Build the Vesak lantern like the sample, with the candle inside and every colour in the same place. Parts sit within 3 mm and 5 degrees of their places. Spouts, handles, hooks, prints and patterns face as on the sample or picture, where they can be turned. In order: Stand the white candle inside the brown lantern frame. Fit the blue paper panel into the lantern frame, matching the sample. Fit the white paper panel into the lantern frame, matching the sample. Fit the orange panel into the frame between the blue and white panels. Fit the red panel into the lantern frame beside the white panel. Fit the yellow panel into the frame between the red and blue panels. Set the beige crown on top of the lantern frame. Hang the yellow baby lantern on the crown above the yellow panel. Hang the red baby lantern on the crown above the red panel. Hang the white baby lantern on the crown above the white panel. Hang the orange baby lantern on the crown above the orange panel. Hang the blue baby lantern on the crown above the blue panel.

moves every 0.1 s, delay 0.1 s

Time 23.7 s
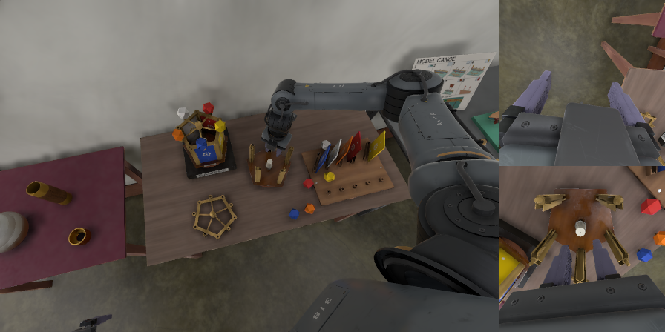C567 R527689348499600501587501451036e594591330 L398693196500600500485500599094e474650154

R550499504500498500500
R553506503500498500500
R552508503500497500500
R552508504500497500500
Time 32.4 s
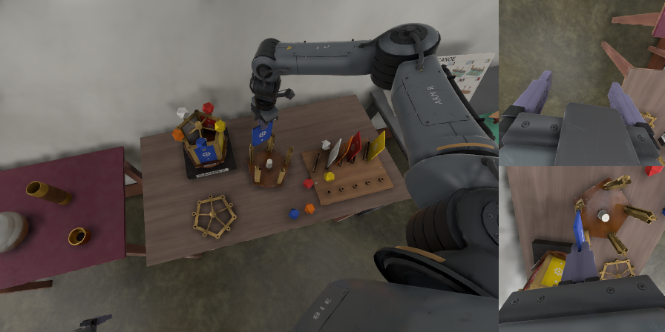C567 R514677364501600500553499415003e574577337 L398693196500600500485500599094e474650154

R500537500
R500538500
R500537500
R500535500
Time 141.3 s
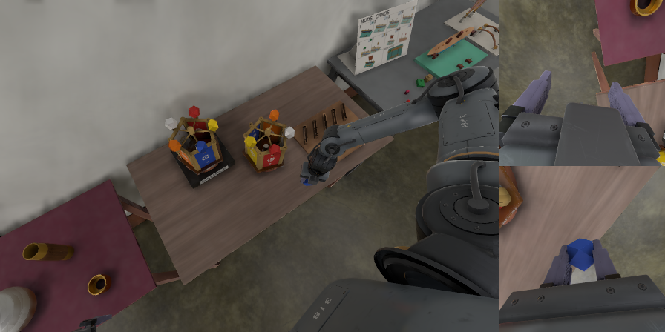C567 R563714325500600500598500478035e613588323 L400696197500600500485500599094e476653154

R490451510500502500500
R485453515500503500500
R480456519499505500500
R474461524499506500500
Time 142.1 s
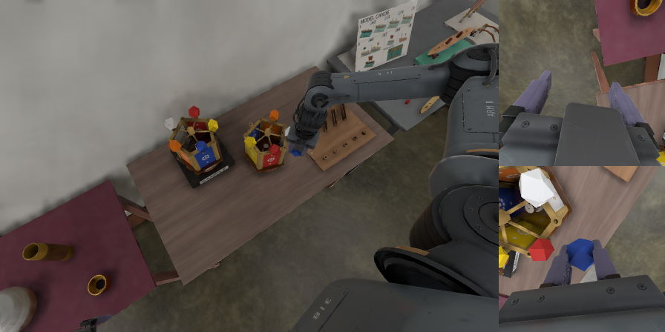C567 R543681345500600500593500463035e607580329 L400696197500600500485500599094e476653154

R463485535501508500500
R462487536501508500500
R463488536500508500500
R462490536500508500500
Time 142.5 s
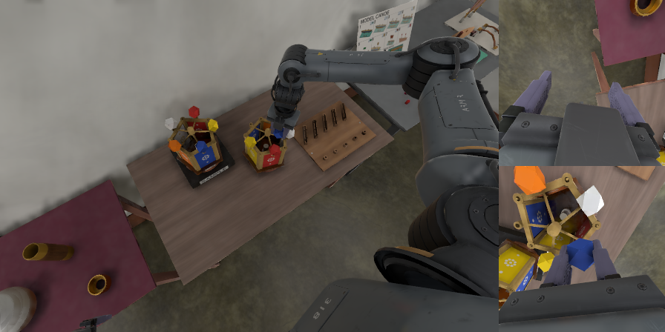C567 R527675360500600500588500452035e590582335 L400696197499600500485500599094e476653154

R462493535500508499500e451496509
R463500535501508499500e445493508
R465509535501508500500e444497503
R472522528501506500500e450505497
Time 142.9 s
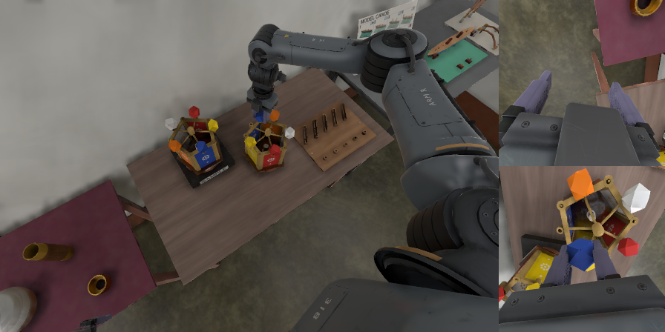C567 R510675376501600499581499441035e567581338 L400696197499600500485500599094e476653154

R481531519501504500500e458513494
R492529509
R498520503
R502511501
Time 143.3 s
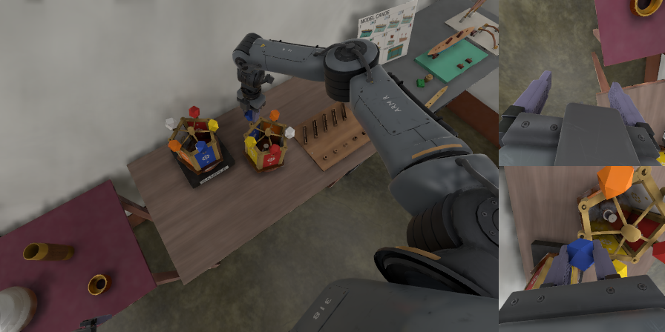C567 R505686381501600500579499439035e554586336 L400696197499600500485500599094e476653154

hold
R500501500500501500500
R500500500
hold
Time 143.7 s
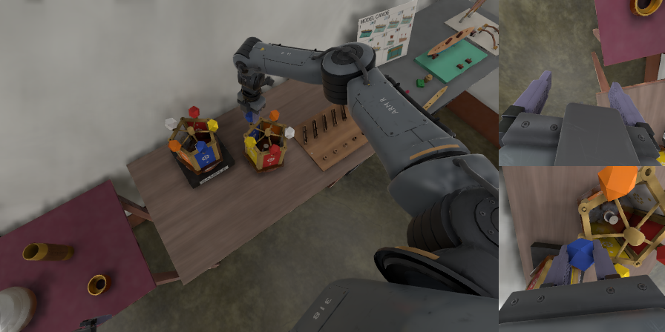C567 R505687381501600500578500438035e553587335 L400696197500600500485500599094e476653155

hold
R500503500
R500506500
R500507499
R500507500
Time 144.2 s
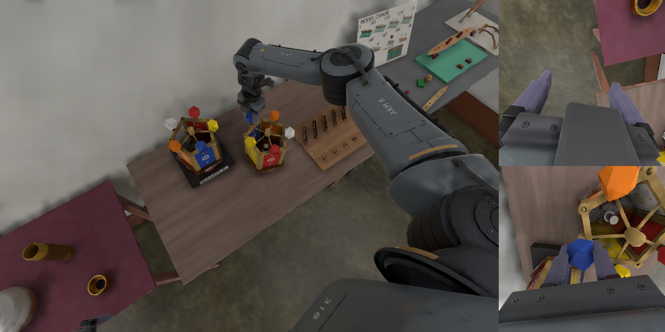C567 R505689381501600500578500438035e553588335 L400696197500600500485500599094e476653154

R500507501
R500507500
R500507499
R500507500
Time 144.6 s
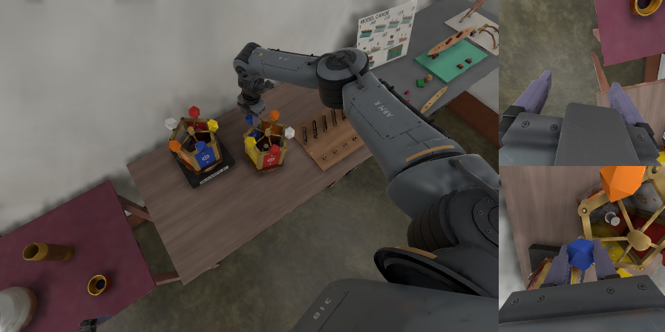C567 R505692381501600500578499438035e551590334 L400696197500600500485500599094e476653154

R500506500
R500505500
hold
hold
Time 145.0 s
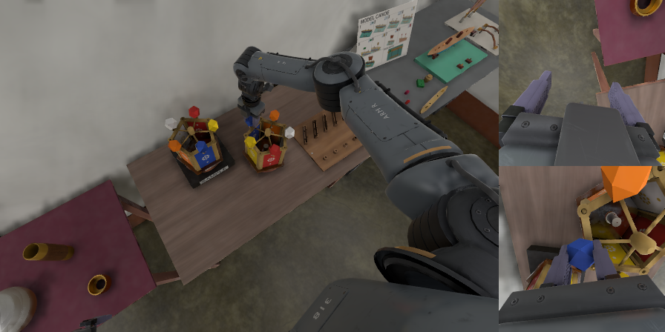C567 R505694381501600500578499438035e550591334 L400696197500600500485500599094e476653154

hold
R500502500500500500519
hold
hold
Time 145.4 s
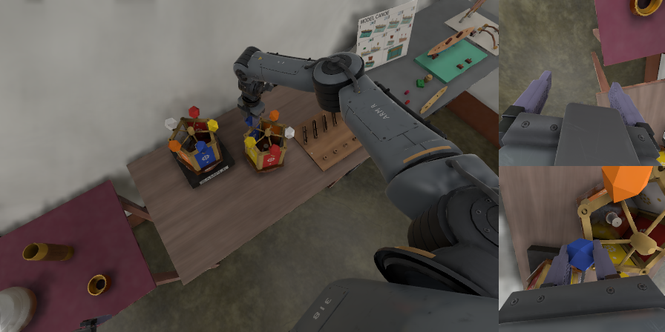C567 R505694381501600500578499438035e550591334 L400696197500600500485500599094e476653154

hold
hold
R500499500
R500496500
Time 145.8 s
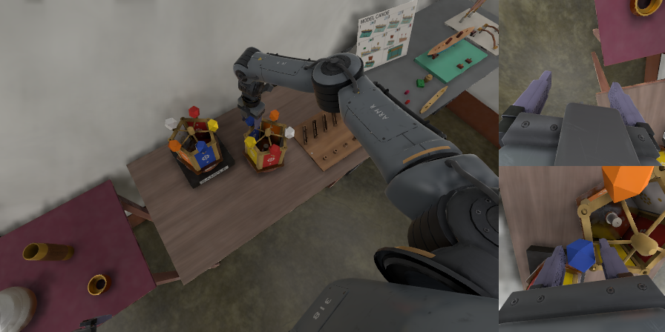C567 R505694381501600500578500438054e550591334 L400696197500600500485500599094e476653155

R500490500
R500480501
R500467501
R500459500
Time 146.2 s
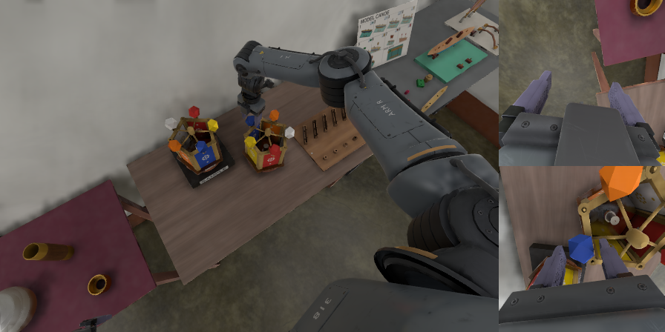C567 R505685381500600500578500438054e554586336 L400696197500600500485500599094e476653155

R500457500
R500464500e508475504
R500476499e504478502
R500487499e501485501
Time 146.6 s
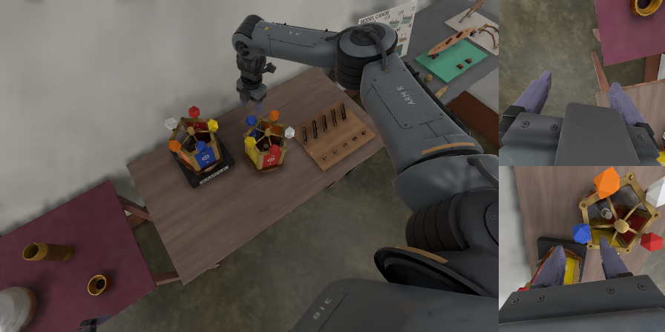C567 R505670381500600500578500438054e559576338 L400696197500600500485500599094e476653155

Re500495500
hold
R500500500
hold
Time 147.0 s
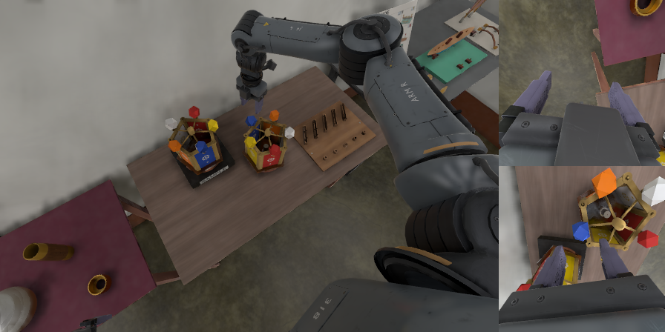C567 R505669381501600500578500438054e559575338 L400696197500600500485500599094e476653155

hold
hold
hold
hold
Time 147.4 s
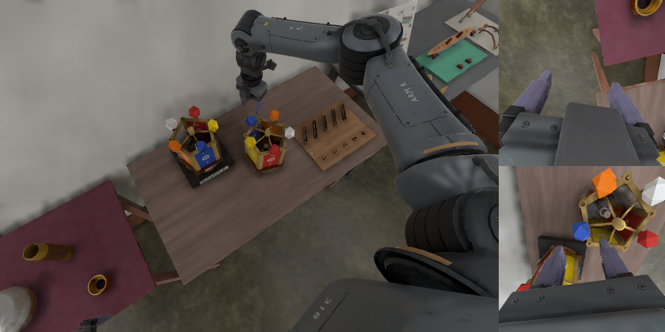C567 R505669381501600500578500438054e558575338 L400696197500600500485500599094e476653155

hold
hold
hold
hold
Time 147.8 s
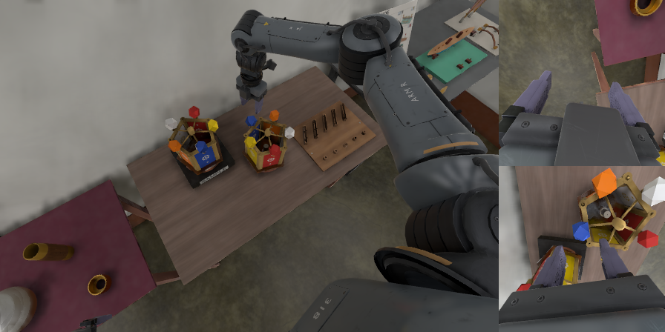C567 R505669381501600500578500438054e558575338 L400696197500600500485500599094e476653155

done
